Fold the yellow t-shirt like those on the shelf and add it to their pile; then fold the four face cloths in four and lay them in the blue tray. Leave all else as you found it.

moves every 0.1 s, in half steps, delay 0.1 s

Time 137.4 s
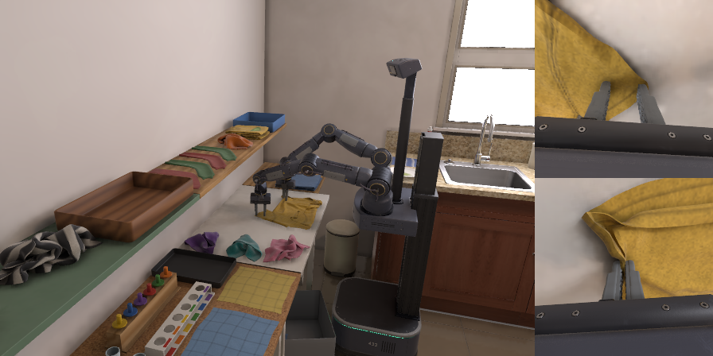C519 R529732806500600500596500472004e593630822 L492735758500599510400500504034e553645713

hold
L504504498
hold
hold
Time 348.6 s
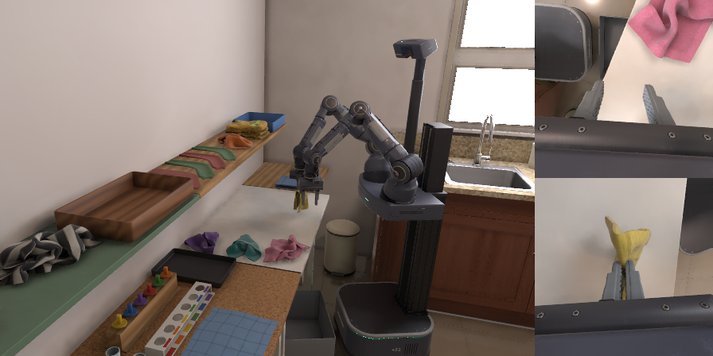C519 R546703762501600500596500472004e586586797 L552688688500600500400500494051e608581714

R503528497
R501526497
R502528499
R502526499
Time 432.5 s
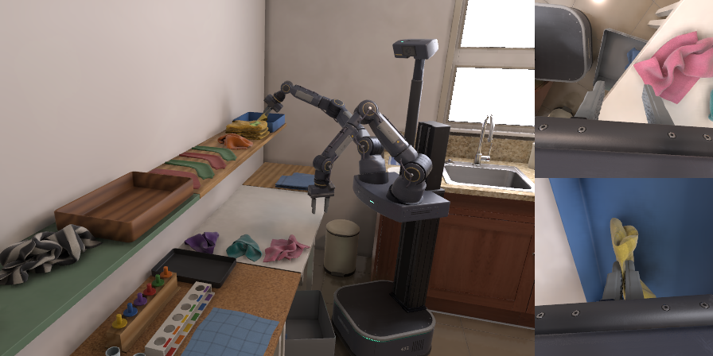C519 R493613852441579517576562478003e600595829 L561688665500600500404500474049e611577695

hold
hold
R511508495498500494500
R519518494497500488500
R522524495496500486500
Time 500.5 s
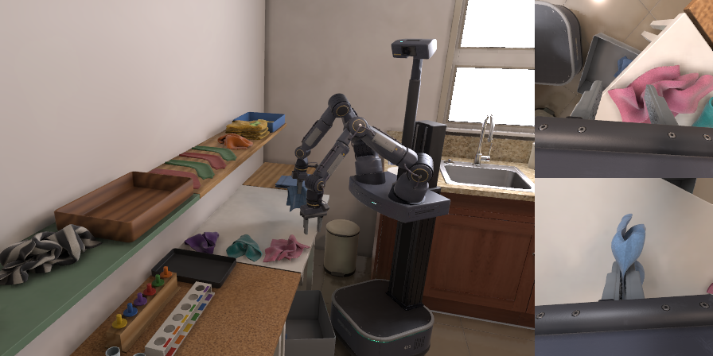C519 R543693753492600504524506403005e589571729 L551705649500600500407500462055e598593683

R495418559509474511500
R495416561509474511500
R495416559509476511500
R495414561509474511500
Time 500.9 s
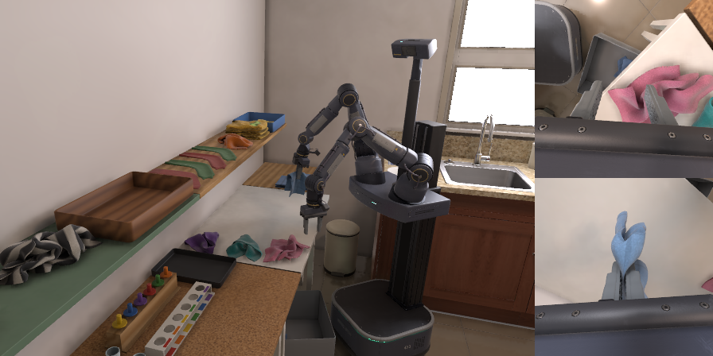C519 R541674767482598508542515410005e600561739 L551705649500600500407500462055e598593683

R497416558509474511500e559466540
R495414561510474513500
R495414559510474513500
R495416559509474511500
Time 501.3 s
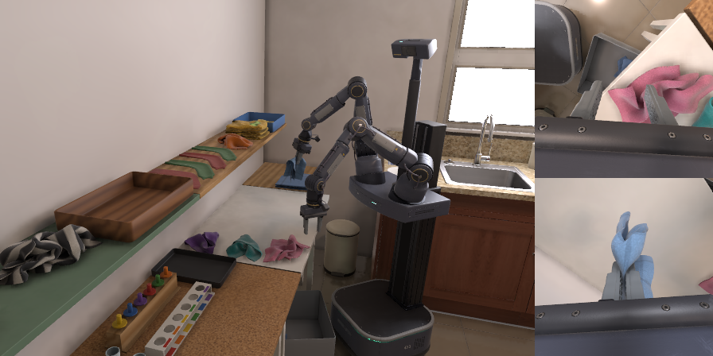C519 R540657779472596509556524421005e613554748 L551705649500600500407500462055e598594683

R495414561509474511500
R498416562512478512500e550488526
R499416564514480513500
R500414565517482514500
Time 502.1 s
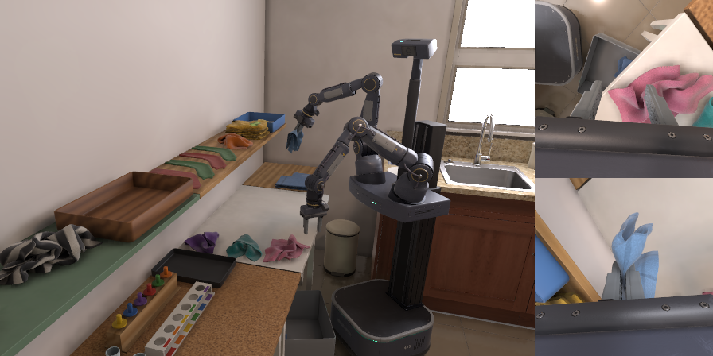C519 R539622806452586517569549447004e632550758 L551705649500600500407500462055e598594683

R500414567516482513500e506500499
R500412567517482514500e493502488
R500414565517482514500e482502488
R500414565519480514500e472502490
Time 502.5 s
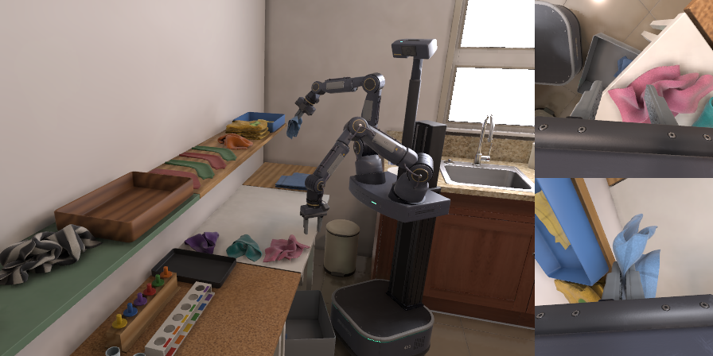C519 R538607818443580519570559460004e632551757 L551706649500600500407500462055e598594683

R500412567519480514500e459502489
R500412567517480514500e447504494
R494416563516482513500e449504513
R463444555510488509500e459502548
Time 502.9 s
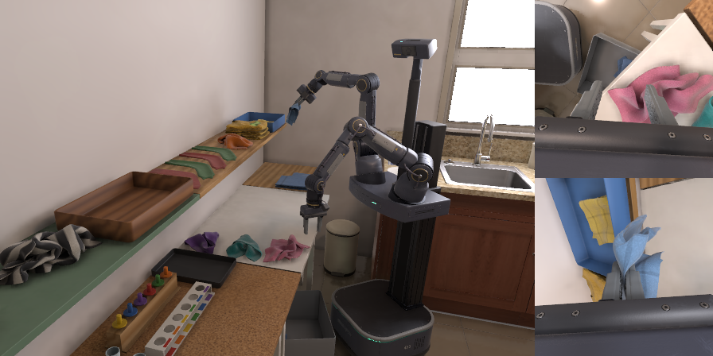C519 R537589832434572520569569478004e622551756 L551705649500600500407500462055e598594683

R429478548
R418496542
R425498534e499510605
R434496528e520520628
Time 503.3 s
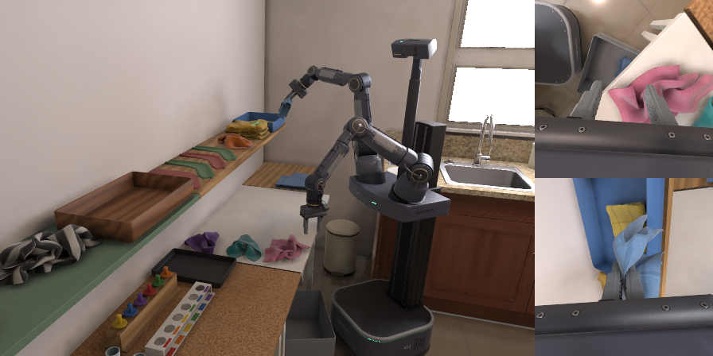C519 R521587841433571519569570480004e618552775 L551706649500600500407500462055e598594683

R447492523502500504500e534532646
R457488521502500506500e528546642
R454494515e500554622
R456498519e477552593
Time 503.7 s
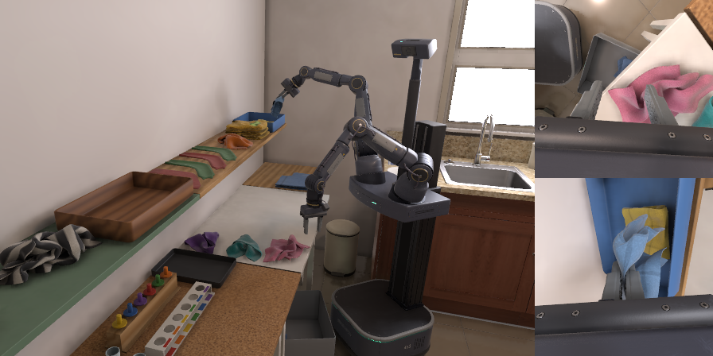C519 R512586846431570519567571481004e623561803 L551705649500600500407500462055e598594683

R441510521502502504500e453554572
R421524525502502506500e431560562
R409534526503500507500
R404534526503500507500
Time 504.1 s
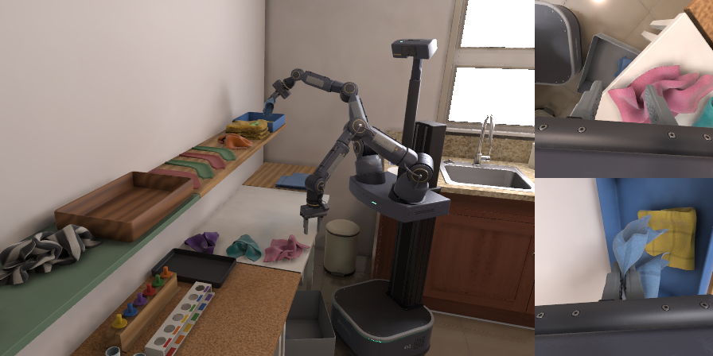C519 R494591851429568520565574481004e610572816 L551705649500600500407500462055e598594683

R403534526503500507500
R406534525503500507500
R439522515
R476508506
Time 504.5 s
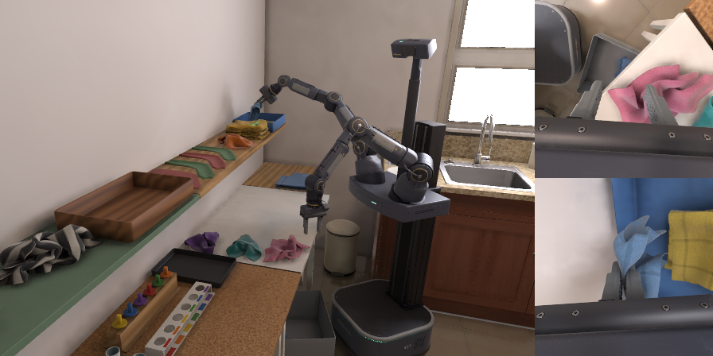C519 R477598856427565521563576482004e591586818 L551706649500600500407500462055e598593683

R501494502502500504500
hold
R504496500
hold
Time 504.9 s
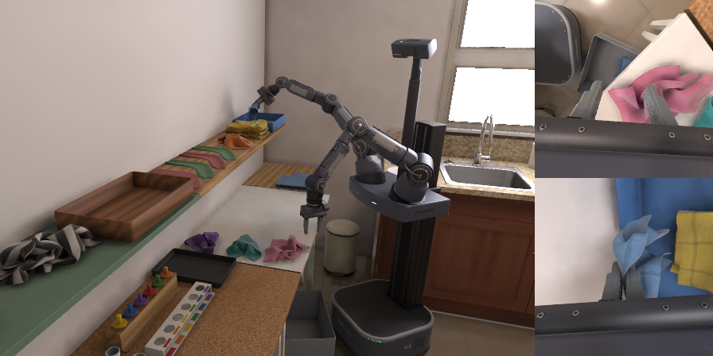C519 R478598856426564521562577482004e591586818 L551705649500600500407500462055e598593683

hold
R506494498
R507494495
hold
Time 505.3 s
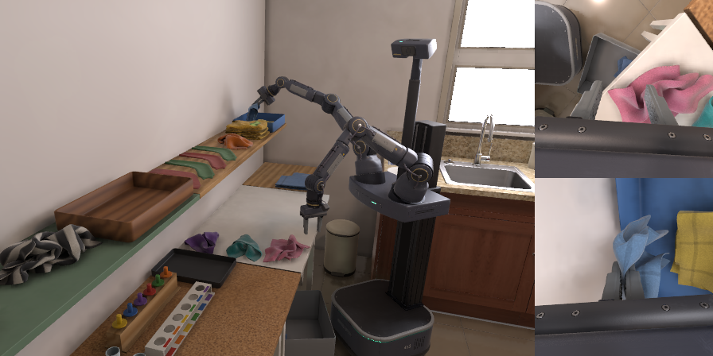C519 R478597856426564521562577482004e591586818 L551705649500600500407500462055e598593683

hold
hold
hold
hold
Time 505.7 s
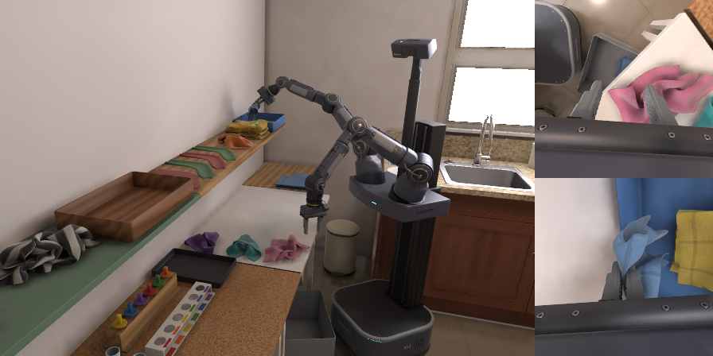C519 R478597855426564521562577482004e591585818 L551705649500600500407500462055e598593683

hold
hold
hold
hold
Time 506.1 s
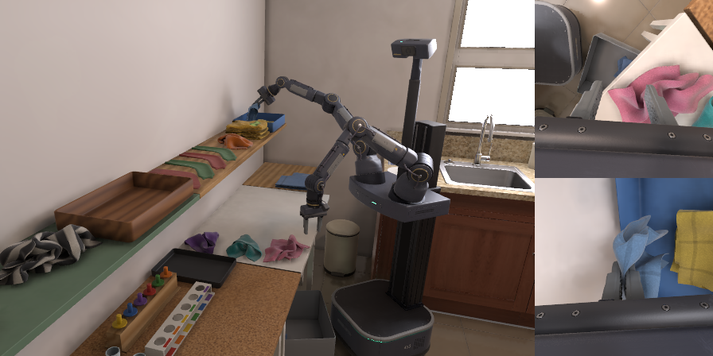C519 R478597855426564521562577482004e591585818 L551705649500600500407500462055e598593683

hold
hold
hold
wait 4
R500496496511500495500
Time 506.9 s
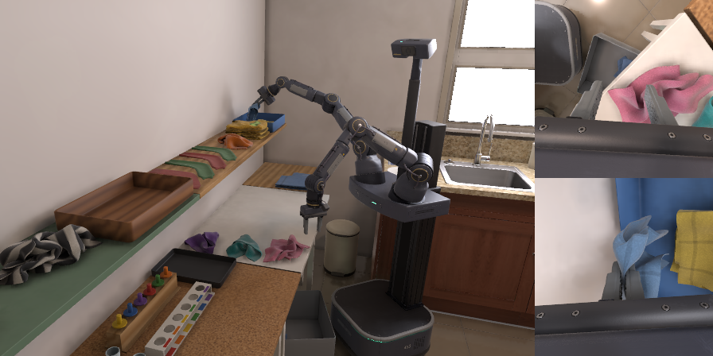C519 R478597856427564522562577482004e591585818 L551705649500600500407500462055e598593683

R499494492523500492500
R497494488528500490500
R497494488528500490500e486500488
R497496488528502490500e484506494
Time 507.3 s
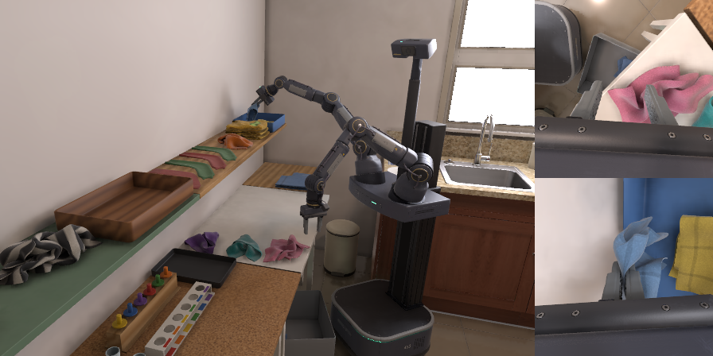C519 R477596854431564534567574497004e590584815 L551706649500600500407500462055e598593683

R495496489528502490500e483508492
R495494489528500490500e483504490
R497492488527500491500
hold
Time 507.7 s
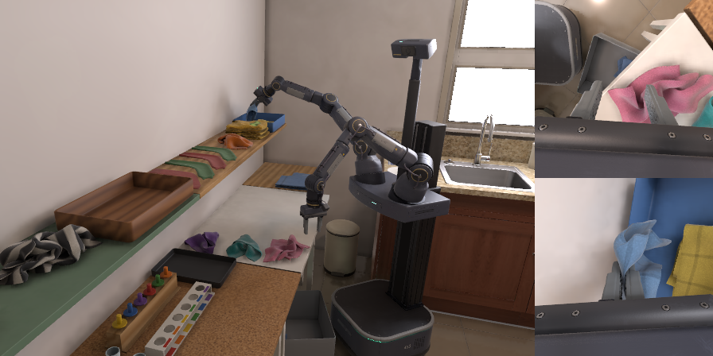C519 R475596852435562545572569509004e587584814 L551705649500600500407500462055e598593683

R503496497506500498500
hold
hold
hold
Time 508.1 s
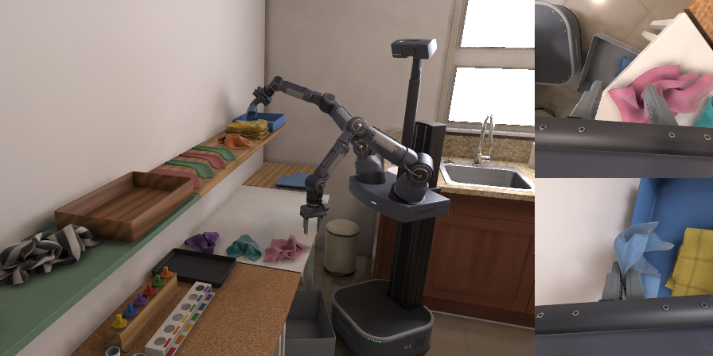C519 R475596852436561547573568510004e587584813 L551705649500600500407500462055e598593683

hold
hold
hold
R503498497
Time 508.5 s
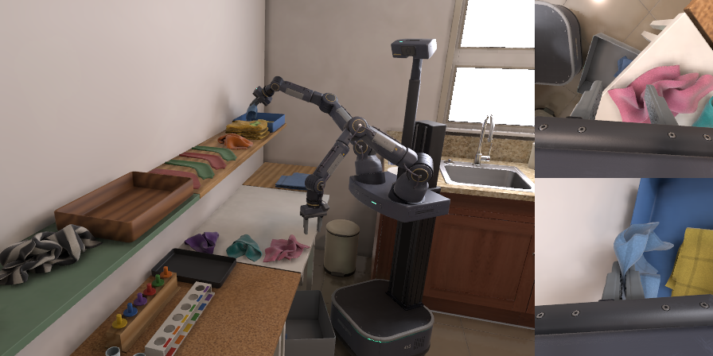C519 R475596852436561547573568510004e587584813 L551705649500600500407500462055e598593683

hold
hold
hold
hold
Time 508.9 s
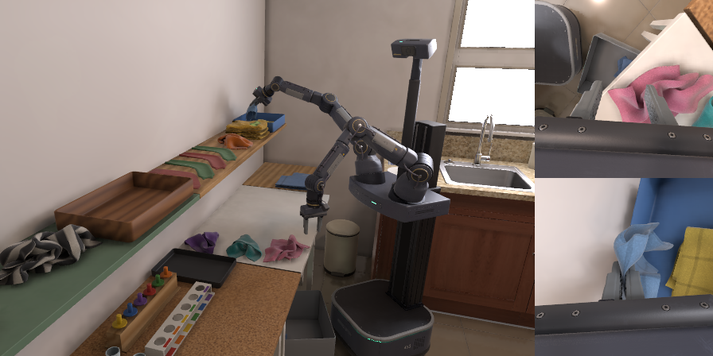C519 R475596851436561547573568510004e587584813 L551705649500600500407500462055e598593683

hold
hold
hold
hold
hold
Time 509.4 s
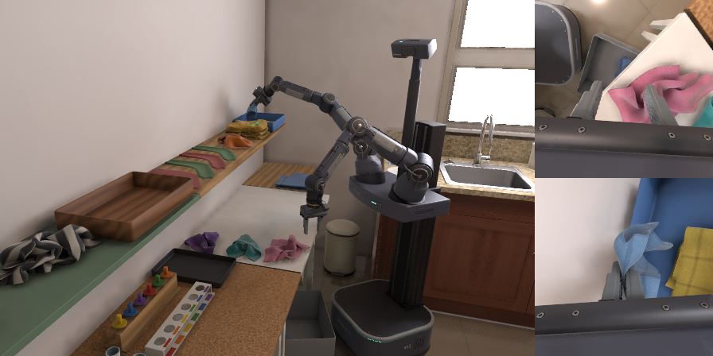C519 R475596851436561547573568510004e587584813 L551705649500600500407500462055e598593683

R527488497489500500500
R550480496477502501500
R564472497470502502500
R562474493470502502500
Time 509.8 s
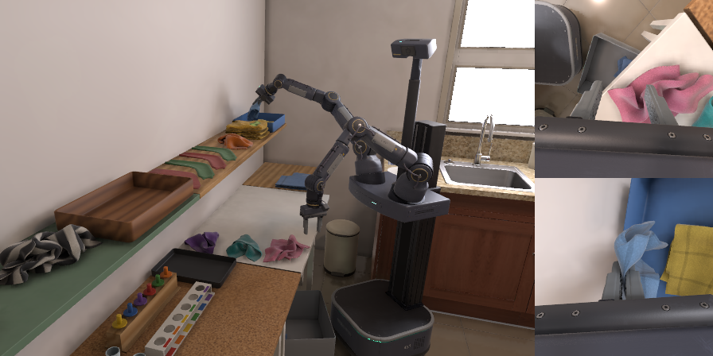C519 R484593851436567537572569499004e593581815 L551705649500600500407500462055e598593683

R560476492470502500500
R560476494468502501500
R560476494468500503500
R564476492471500499500
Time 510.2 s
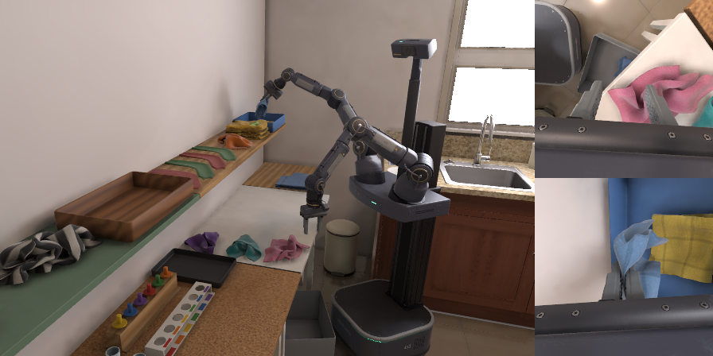C519 R495588850435573523571568483004e601578818 L551705649500600500407500462055e598593683

R574484486477502488500
R582496478485500476500
R589502473491500469500
R590504472492500466500
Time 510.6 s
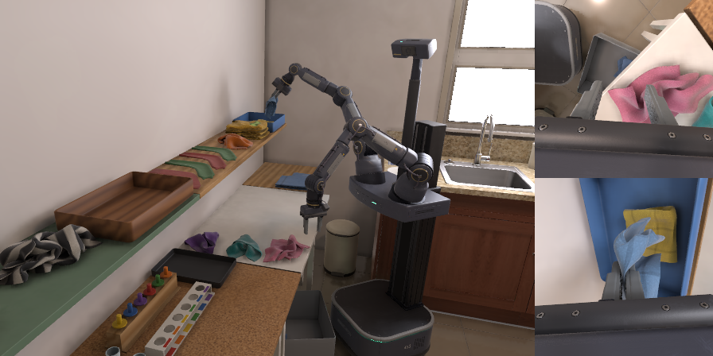C519 R509587846446583515580556477004e608574817 L551705649500600500407500462055e598594683

R591502474490500467500
R586504476491500469500
R558500484494500481500
R525500492499500492500
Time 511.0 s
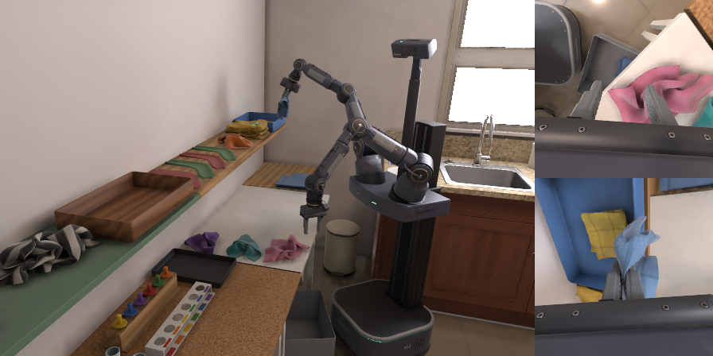C519 R525588842463592510589538474004e612570814 L551705649500600500407500462055e598594683

hold
R504500498499500498500
hold
R504498500
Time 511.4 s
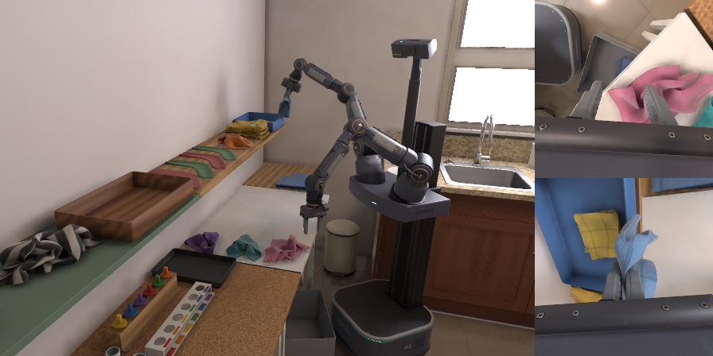C519 R525588842464593510589537474004e612571814 L551705649500600500407500462055e598594683

hold
hold
hold
hold
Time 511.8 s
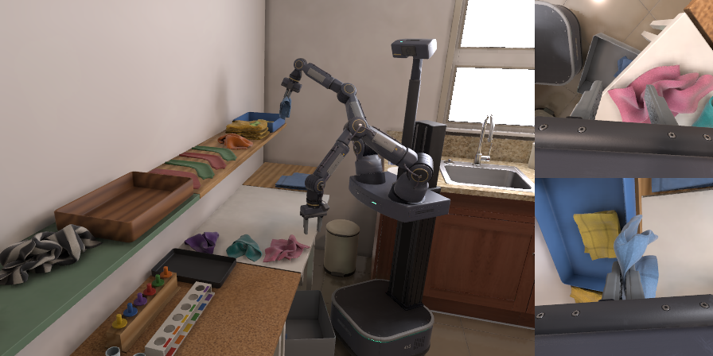C519 R525588842464593510589537474004e612571815 L551705649500600500407500462055e598594683

hold
hold
hold
hold
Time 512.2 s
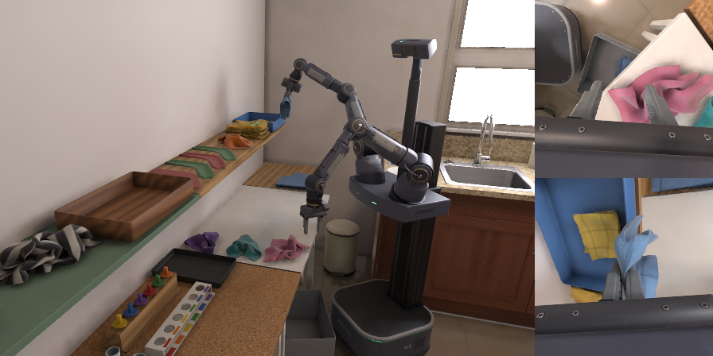C519 R525588842464593510589537474004e612571815 L551705649500600500407500462055e598594683

hold
hold
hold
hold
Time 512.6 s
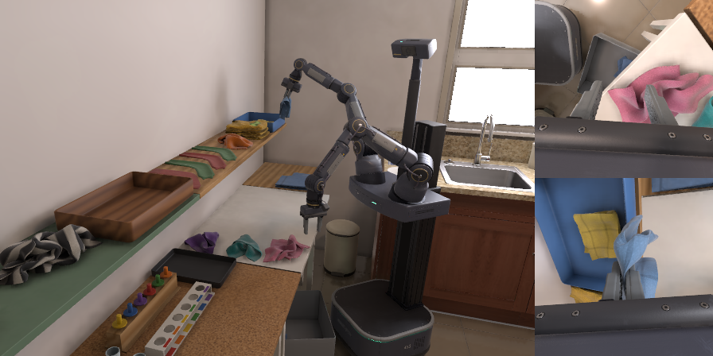C519 R525588842464593510589537474004e612571815 L551705649500600500407500462055e598594683

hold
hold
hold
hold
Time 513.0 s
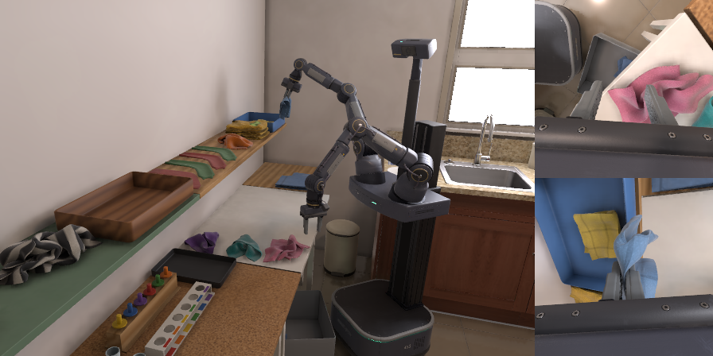C519 R525588842464593510589537474004e612571815 L551705649500600500407500462055e598594683

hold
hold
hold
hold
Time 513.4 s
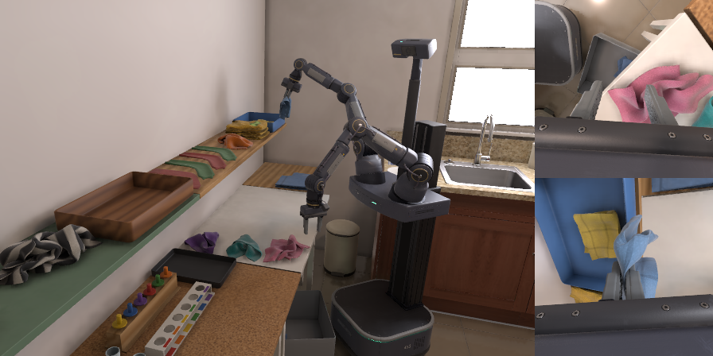C519 R525588842464593510589537474004e612571815 L551705649500600500407500462055e598594683

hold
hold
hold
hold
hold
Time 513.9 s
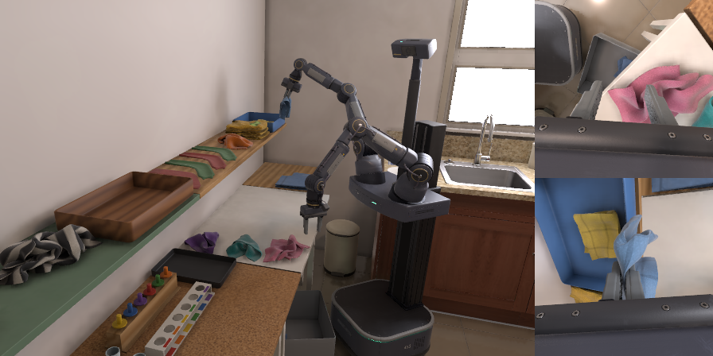C519 R525588842464593510589537474004e612571815 L551705649500600500407500462055e598594683

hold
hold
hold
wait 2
R484510504501500502500
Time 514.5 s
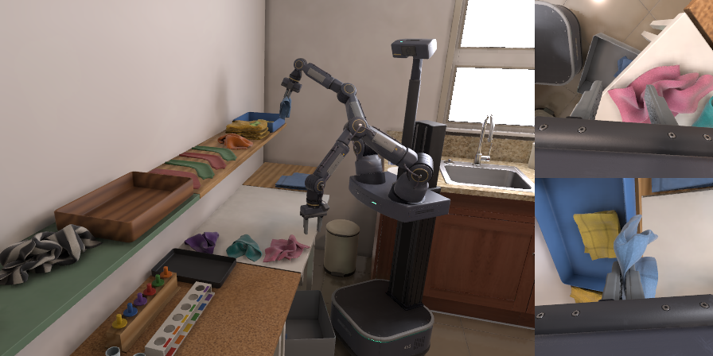C519 R525588842464593510589537474004e612571815 L551705649500600500407500462055e598594683

R467522510
R455530513501500502500
R455528511502500504500
R458528509502500506500
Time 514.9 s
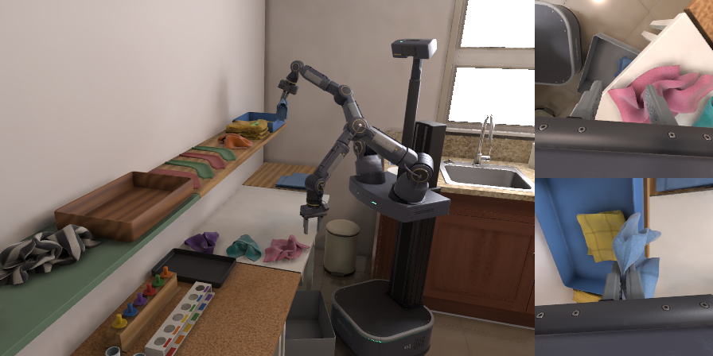C519 R516594844463592511589539474004e605576817 L551706649500600500407500462055e598594683

R463526509502500506500
R465526510503500507500
R463528511501500508500
R465528510501500508500
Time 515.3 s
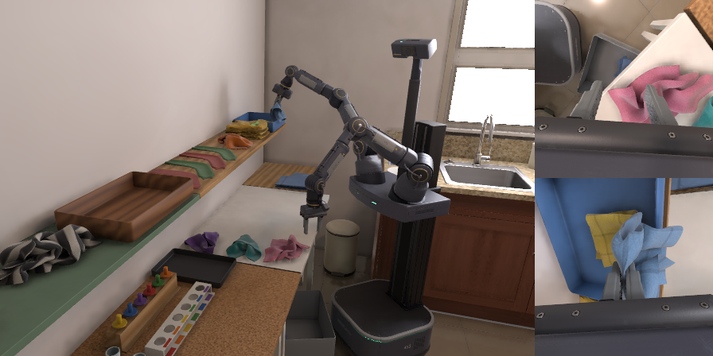C519 R508600847459590512587543475004e600580819 L551705649500600500407500462055e598593683

R466528508501500508500
R468528507503500507500
R469528509503500507500
R473528507503500507500
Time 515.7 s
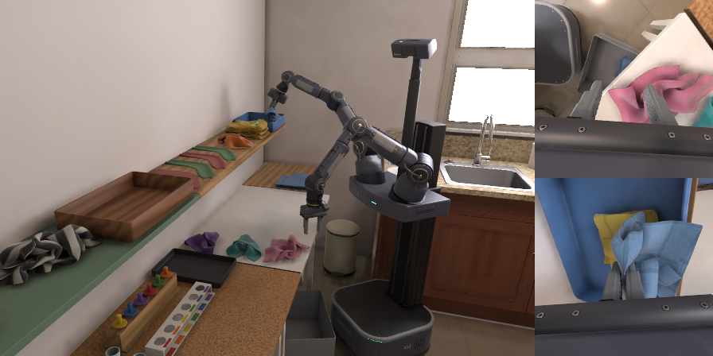C519 R501605849455588513585547476004e597584821 L551705649500600500407500462055e598593683

R476530506501500508500
R481530506501500508500
R481530506501500508500e501508506
R483526505503500507500e498508505
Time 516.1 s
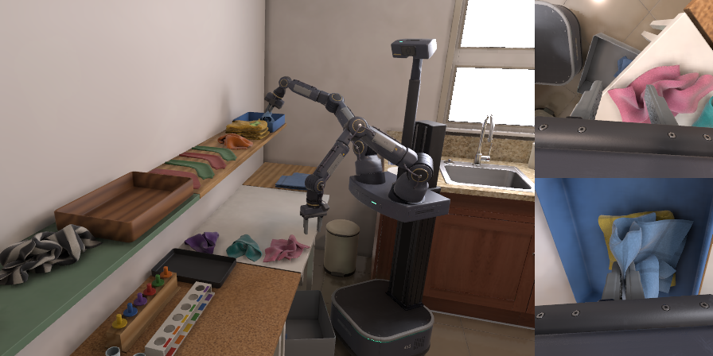C519 R496612850450586514582552476004e597586823 L551705649500600500407500462055e598593683

R486518504502500506500e495508504
R488516503502500506500
R488516503
R494510501502500504500
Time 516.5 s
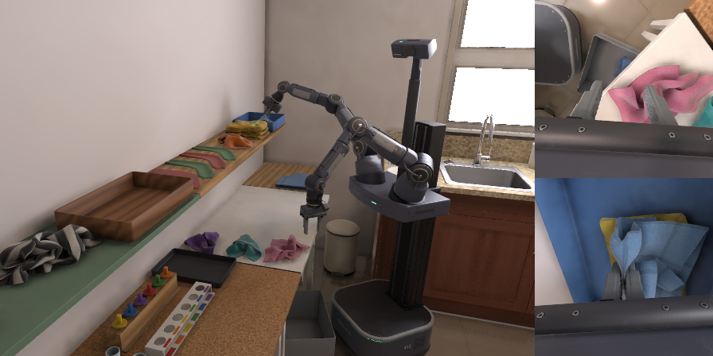C519 R492617851447583515580555477004e597588824 L551705649500600500407500462055e598593683

hold
R504496498
R504496498
hold
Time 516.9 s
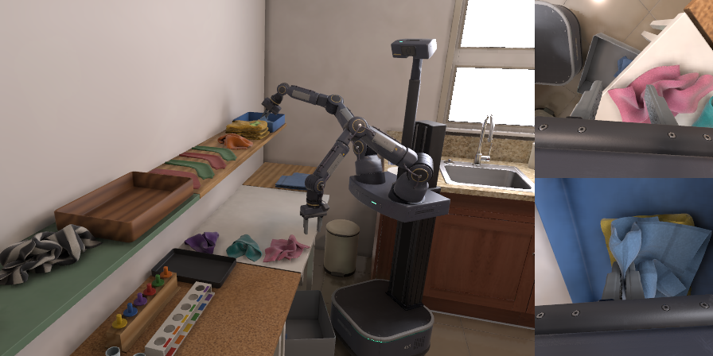C519 R491618852446583516580556477004e597588824 L551705649500600500407500462055e598593683

R509490496499500498500
R519474494498500496500
R528460490498500494500
R533458490498500494500
